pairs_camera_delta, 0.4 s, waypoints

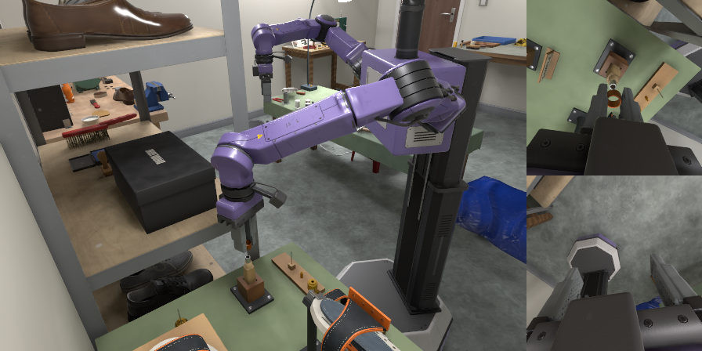R 12 -308 1349, 6 88 48, -8 -47 88, 94. L -40 145 768, 6 87 48, 59 -42 69, 20. Base. Camera 1454, -6 -88 -48

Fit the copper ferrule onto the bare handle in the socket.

R: position x=+0 y=+0 z=+0 | L: position x=+1 y=+10 z=+5 rotation rx=-0.2 ry=-0.1 rz=+0.2 grip=-20 | base forward=+0 left=+0 turn_left=+0.0
